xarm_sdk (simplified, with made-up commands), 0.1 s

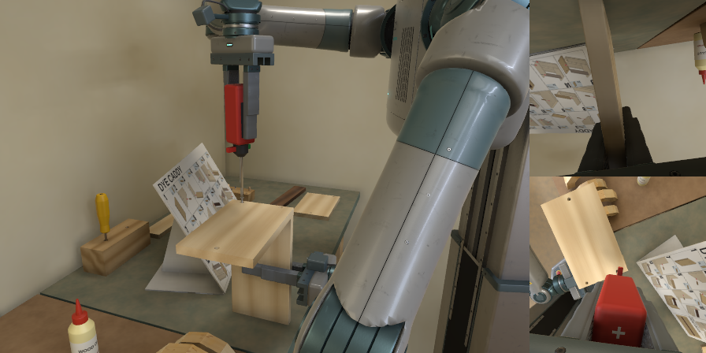R 420 57 398, 0 1 -100, 70 -71 -1, 42. L 404 64 119, 96 -28 0, 28 96 0, 15. Base. Camera 318 790 538, 7 -95 -30, -100 -8 0
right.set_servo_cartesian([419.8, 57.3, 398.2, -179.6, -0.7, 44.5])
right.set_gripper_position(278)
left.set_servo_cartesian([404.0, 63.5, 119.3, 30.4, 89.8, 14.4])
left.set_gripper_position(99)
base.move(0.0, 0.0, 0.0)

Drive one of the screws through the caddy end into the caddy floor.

right.set_servo_cartesian([420.9, 56.8, 381.4, -179.7, -1.0, 43.8])
right.set_gripper_position(210)
left.set_servo_cartesian([404.3, 62.8, 119.8, 132.9, 89.1, 117.2])
left.set_gripper_position(1)
base.move(0.0, -0.1, 0.0)
